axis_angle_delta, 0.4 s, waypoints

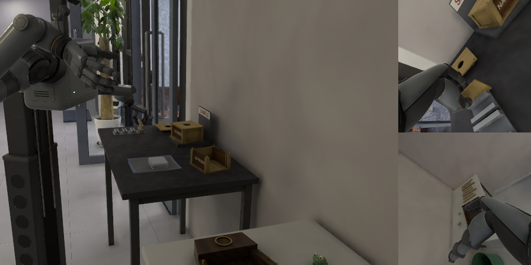R 409 -372 1351, 86 44 -27, 31 -86 -40, 96, tips 17 -13 122, 29 106 123, 6 107 125, -18 107 121. L 63 845 883, -8 24 -97, -87 -49 -5, 19, tips 17 -29 124, 25 -65 124, 6 -65 124, -14 -65 121. Base. Camera 819 -1359 1460, -17 95 -26, 98 18 2

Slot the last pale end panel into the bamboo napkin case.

right position: 0.0 0.0 0.0
left position: 0.0 0.0 0.0; rotation: -0.18 0.07 0.98 0.6; gripper: 1.2; thumb: 0.0 -0.6 0.0; index: 0.0 0.3 0.0; middle: 0.0 0.4 0.0; ring: 0.0 0.5 0.0
base: 0.0 0.0 0.0
